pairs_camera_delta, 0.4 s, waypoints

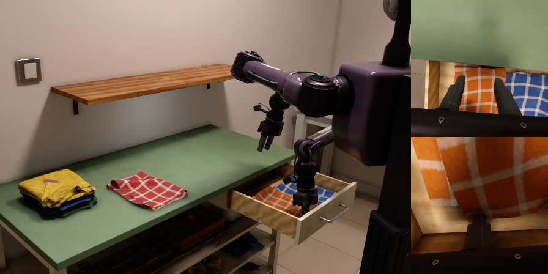R 385 322 1599, 4 98 19, 68 -16 72, 0. L 242 44 1726, -25 88 41, 67 -15 73, 43. Base. Camera 1492, 4 -94 -33

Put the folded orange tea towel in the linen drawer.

R: position x=-4 y=+4 z=-2 rotation rx=+0.1 ry=+0.0 rz=-0.1 | L: position x=+0 y=+0 z=+0 | base forward=+0 left=+0 turn_left=+0.0
